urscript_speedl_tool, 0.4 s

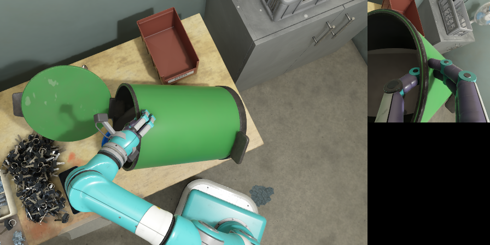R -102 674 152, 39 53 75, 75 -66 7, 0, tips 0 -6 121, 10 5 119, -10 11 123. Camera 1041, 0 98 20, 100 0 0

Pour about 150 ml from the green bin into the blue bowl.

speedl(in_tool([0.000, 0.000, 0.002, 0.00, 0.00, 0.00]), a=5)
rq_move(255)
set_thumb([0.000, 0.000, 0.000])
set_index([0.000, 0.000, 0.000])
set_middle([0.000, 0.000, 0.000])
